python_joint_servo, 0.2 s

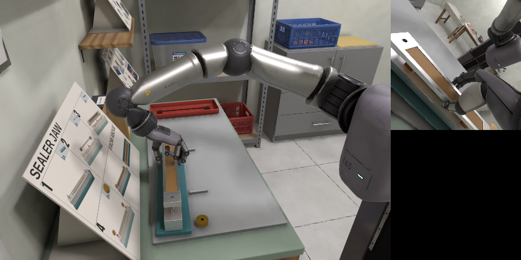R joints 114 23 43 58 144 108 22, 501 -183 106, -1 2 -100, -100 5 1, 33, tips 13 16 105, 20 61 105, 5 62 105, -8 36 47. Torso joints 706. Base. Camera 525 413 544, -13 -85 -51, -99 16 -1
arm.servo_j([1.983, 0.405, 0.756, 1.006, 2.514, 1.893, 0.387])
arm.gripper.move(0.033)
arm.move_thumb(0.013, 0.016, 0.105)
arm.move_index(0.020, 0.061, 0.105)
arm.move_middle(0.005, 0.062, 0.105)
arm.move_ring(-0.008, 0.036, 0.047)
torso.move(0.706)
base.move(0.000, 0.000, 0.000)

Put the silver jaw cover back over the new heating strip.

arm.servo_j([1.981, 0.403, 0.756, 1.006, 2.512, 1.888, 0.387])
arm.gripper.move(0.018)
arm.move_thumb(0.014, 0.029, 0.102)
arm.move_index(0.020, 0.054, 0.104)
arm.move_middle(0.005, 0.055, 0.103)
